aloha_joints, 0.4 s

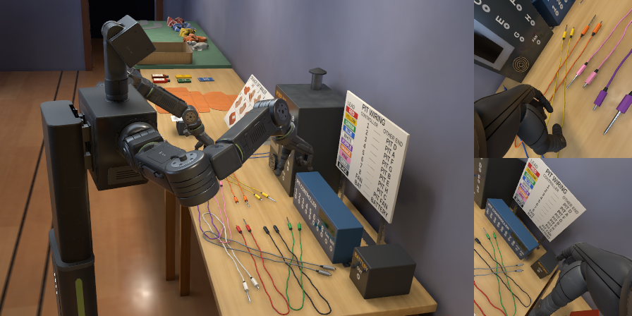R joints 15 101 6 122 -90 71 -146, 434 -367 400, 0 0 -100, 100 0 0, 61, tips 13 -11 103, 13 89 104, 5 36 63, -8 33 56, -18 33 50. L joints 88 70 -121 85 96 -30 -17, 504 431 74, -12 15 -98, -88 44 18, 13, tips 14 -22 91, 14 -57 92, 5 -36 62, -8 -34 55, -18 -33 50. Torso joints 801. Base. Camera -262 -1396 994, 41 81 -42, 90 -43 5
[1.540, 1.218, -2.113, 1.477, 1.683, -0.530, -0.302, 0.16, 0.014, -0.022, 0.091, 0.014, -0.057, 0.092, 0.005, -0.036, 0.062, -0.008, -0.034, 0.055, -0.018, -0.033, 0.050, 0.264, 1.755, 0.102, 2.125, -1.572, 1.239, -2.542, 0.75, 0.013, -0.011, 0.103, 0.013, 0.089, 0.104, 0.005, 0.036, 0.063, -0.008, 0.033, 0.056, -0.018, 0.033, 0.050, 0.801, 0.000, 0.000, 0.000]

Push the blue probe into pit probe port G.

[1.341, 1.175, -1.973, 1.313, 1.982, -0.434, -0.806, 0.16, 0.014, -0.021, 0.091, 0.014, -0.057, 0.092, 0.005, -0.036, 0.062, -0.008, -0.034, 0.056, -0.018, -0.033, 0.050, 0.266, 1.754, 0.101, 2.126, -1.572, 1.240, -2.542, 0.75, 0.013, -0.010, 0.103, 0.013, 0.089, 0.104, 0.005, 0.036, 0.063, -0.009, 0.033, 0.056, -0.018, 0.033, 0.050, 0.801, 0.000, 0.000, 0.000]
